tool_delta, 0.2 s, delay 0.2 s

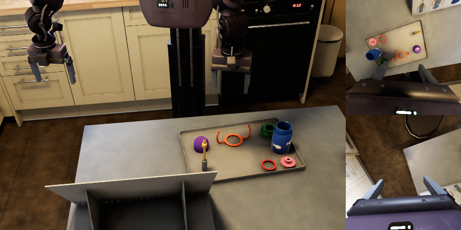R -421 692 1056, 0 100 0, 98 0 -18, 110. L 139 698 973, 0 100 0, -97 0 23, 84. Base. Camera 974, -3 63 77, 100 5 0

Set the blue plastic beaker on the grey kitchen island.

R500500500500500500500 L482419555500500508483 B500500500
